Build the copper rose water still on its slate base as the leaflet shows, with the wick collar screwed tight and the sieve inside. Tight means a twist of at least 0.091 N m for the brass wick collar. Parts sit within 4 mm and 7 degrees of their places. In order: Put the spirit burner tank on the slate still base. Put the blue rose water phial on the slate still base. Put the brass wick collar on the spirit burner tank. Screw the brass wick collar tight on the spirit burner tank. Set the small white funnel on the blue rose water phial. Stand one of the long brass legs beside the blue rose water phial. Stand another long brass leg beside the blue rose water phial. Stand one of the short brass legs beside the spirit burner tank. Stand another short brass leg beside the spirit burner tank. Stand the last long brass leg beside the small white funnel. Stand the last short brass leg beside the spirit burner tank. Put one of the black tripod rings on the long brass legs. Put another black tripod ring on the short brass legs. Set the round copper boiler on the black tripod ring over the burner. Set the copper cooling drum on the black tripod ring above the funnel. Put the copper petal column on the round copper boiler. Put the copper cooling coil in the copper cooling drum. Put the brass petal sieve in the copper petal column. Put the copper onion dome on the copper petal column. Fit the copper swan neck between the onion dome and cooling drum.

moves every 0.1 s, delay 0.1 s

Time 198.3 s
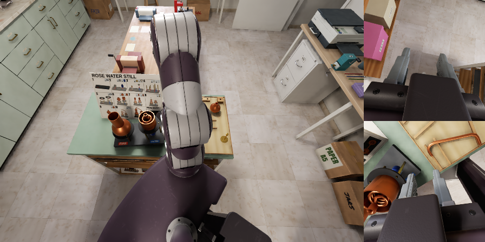C560 R497666349499600504587503451033e502545319 L361660209429571499498500600052e415552209 E445560

R551516495499511498500
R550516495500511498500
R550516495500511498500
R551516495499510498500
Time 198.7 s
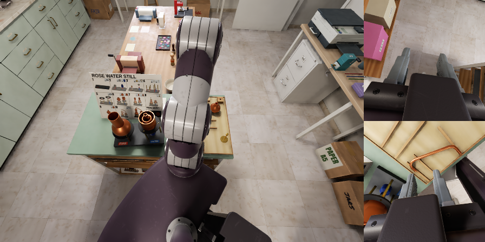C560 R518673348499600503578502438033e514549325 L361660209429571499498500600052e415552209 E445560

R552516495499508499500
R552515495499507499500
R551515494499506499500
R550516494499505499500
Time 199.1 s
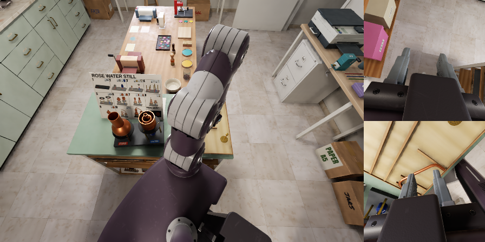C560 R540680346500600502570501428033e530556328 L361660209429571499498500600052e414552209 E445560

R549516495500504498500
R548515495
R539512496499501499500
R529509497
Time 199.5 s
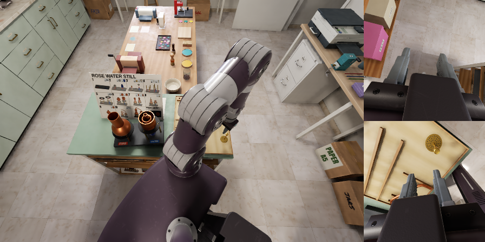C560 R563688344500600501566501425033e547565327 L361660209429571499498500600052e414552209 E445560

R515504498500500499500
hold
R500499499
hold
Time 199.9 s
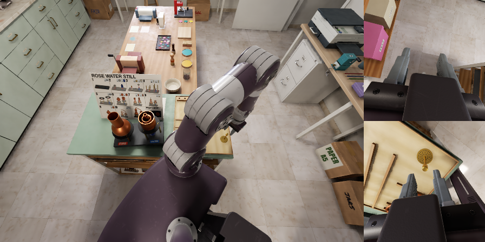C560 R569690344500600501566500424033e549567326 L361660209429571499498500600052e414552209 E445560

hold
hold
R499500500
hold
hold
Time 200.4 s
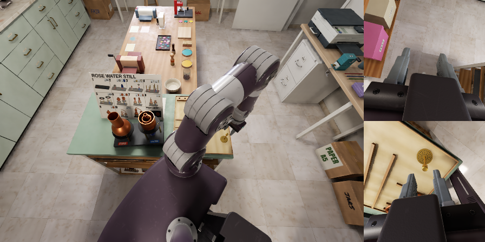C560 R569690344501600501566500424033e549567326 L361660209429571499498500600052e414552209 E445560

hold
R499509500
R500518500
R501522500
R501522499499500500500
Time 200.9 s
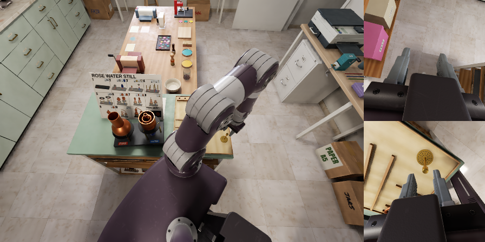C560 R569695344500600501566500424033e552573329 L361660209429571499498500600052e414552210 E445560

R500518499
R499513500
R499506500
hold
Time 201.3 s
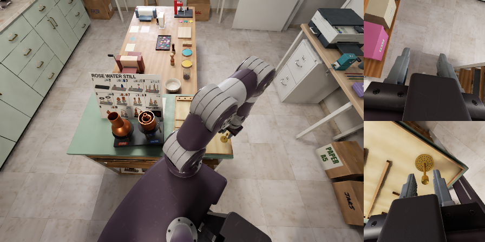C560 R569702343500600500566500424033e553578330 L360660209429571499498500600052e414552209 E445560

hold
R499499499501500500467
hold
hold
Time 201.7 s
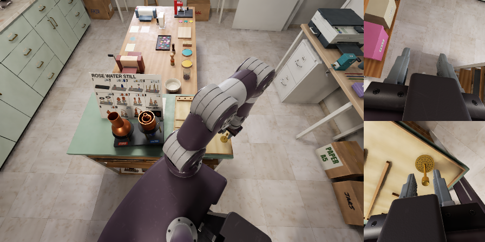C560 R569703344500600500566500424024e554578330 L361660209429571499498500600052e414552209 E445560

hold
hold
hold
R497487500
R491475500500498500500
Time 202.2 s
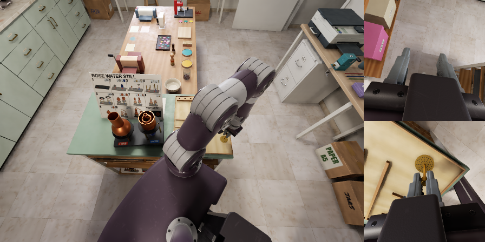C560 R569702343500600500566500424012e554578330 L361660209429571499498500600052e414552209 E445560

R476470500500494500500
R461471501500490500500
R453472501499487501500
R453474501499486501500
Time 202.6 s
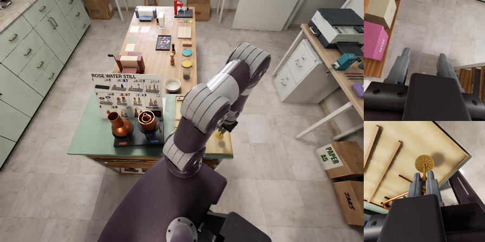C560 R557690344501600501573500432012e545567329 L361660209429571499498500600052e414552210 E445560

R453475502500484501500
R453475501500483501500
R454476501500482501500
R456477501500482501500
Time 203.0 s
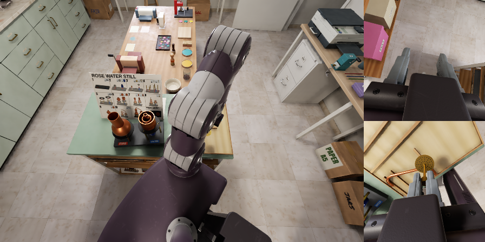C560 R537679345501600501587499451012e529556328 L361660209429571499498500600052e414552209 E445560

R458478501499481501500
R460479501499481501500
R461480501500482502500
R463480502500482502500
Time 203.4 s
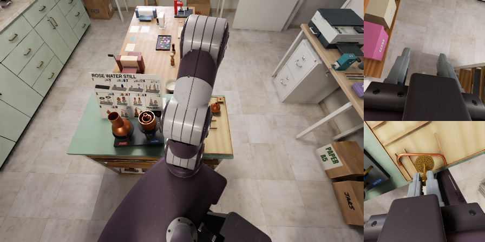C560 R519670345502600501597499477012e515547323 L361660209429571499498500600052e415552210 E445560

R464480502500482501500
R463480502500481501500
R463480501499481501500
R462480501499482501500
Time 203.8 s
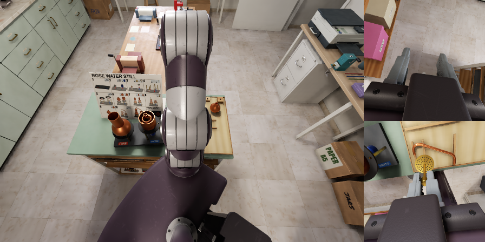C560 R503661346501600501600499504012e505542315 L361660209429571499498500600052e415552210 E445560

R461479502500482501500
R461479502500482502500
R459478502499481502500
R456477502499481501500
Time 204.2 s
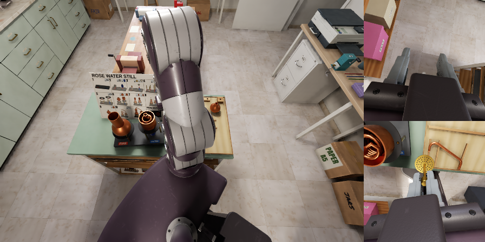C560 R486652347501600501595499531012e500538308 L361660209429571499498500600052e415552210 E445560

R454479502499482501500
R451481503499482501500
R449485503500483501500
R448488503500484501500
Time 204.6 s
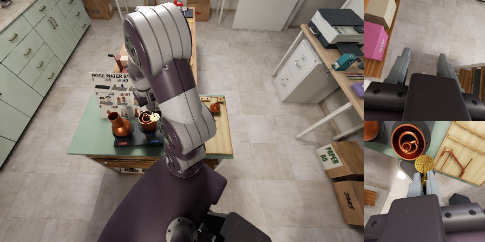C560 R466643347501600501583499555012e494537306 L361660209429571499498500600052e415552210 E445560

R448493503499485502500
R447496502499486502500
R446498503500488501500
R447498503500489501500
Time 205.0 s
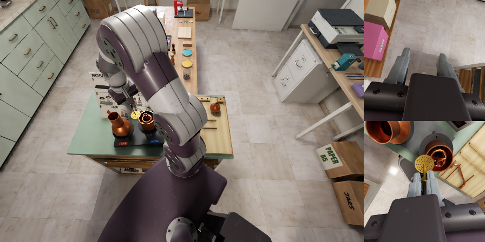C560 R443641348501600500570499572012e484540310 L361660209429571499498500600052e415552209 E445560

R447498502500490501500
R450500502500491501500
R461503502500493501500
R474506501500496502500
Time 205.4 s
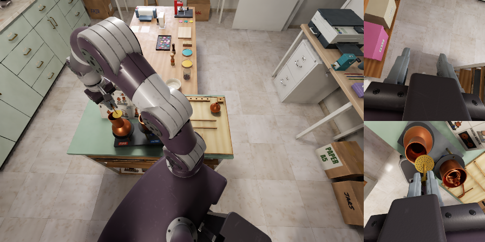C560 R422641349502600500559499581012e471546314 L361660209429571499498500600052e415552210 E445560

R488504500
R497501500
hold
hold
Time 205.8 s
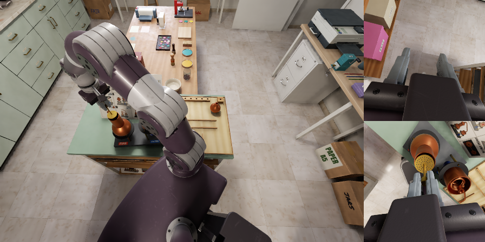C560 R416643349500600500557500582012e466549316 L361660209429571499498500600052e415552209 E445560

hold
hold
hold
R502499500
hold
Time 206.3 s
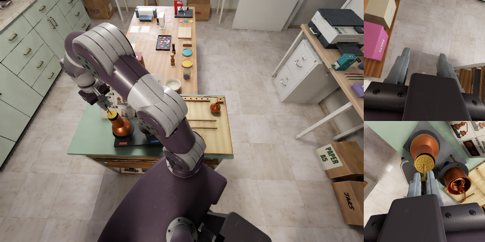C560 R416643349500600500557500582012e466549316 L361660209429571499498500600052e415552209 E445560

hold
hold
R502502499
R502506499
R502508499
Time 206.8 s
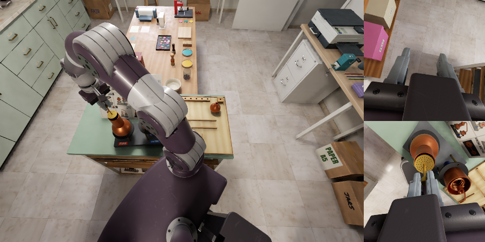C560 R417643349500600500557500582012e466549316 L361660209429571499498500600052e415552209 E445560

R502508499
R501511500
R501514500
R501518500
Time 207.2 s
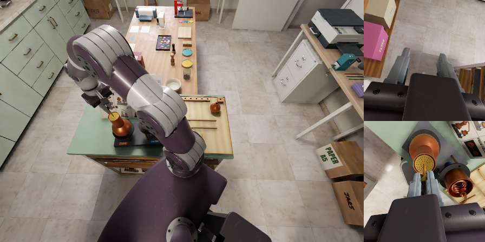C560 R417648349500600500557500582012e465551317 L361660209429571499498500600052e415552209 E445560

R501520499
R501519500
R501516500
R502513499
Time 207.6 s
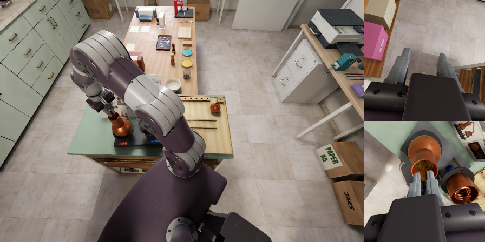C560 R417656349500600500557500582012e462555319 L361660209429571499498500600052e415552209 E445560

R501509499
R501504500
hold
hold
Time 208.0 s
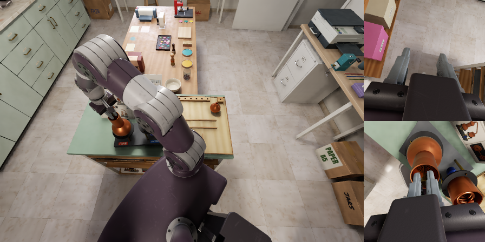C560 R417661349500600500557500582012e460557320 L361660209429571499498500600052e415552209 E445560

R501500500500500500514
hold
hold
hold
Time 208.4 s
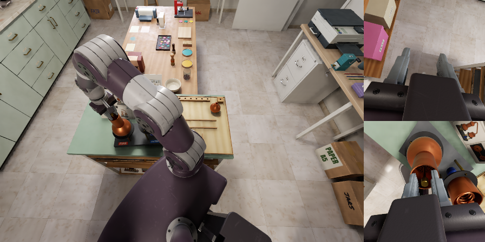C560 R417661349500600500557500582026e460557320 L361660209429571499498500600052e415552209 E445560

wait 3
R502486500
R507474501500501500500
R522475506501505501500
R538485512501509501500
